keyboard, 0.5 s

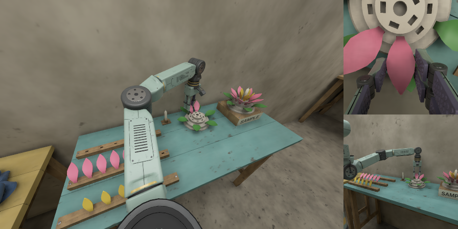R 115 436 593, -3 100 1, -76 -1 -65, 38. Base. Camera 1349, 0 65 76, 100 0 0

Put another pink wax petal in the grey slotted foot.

> z3
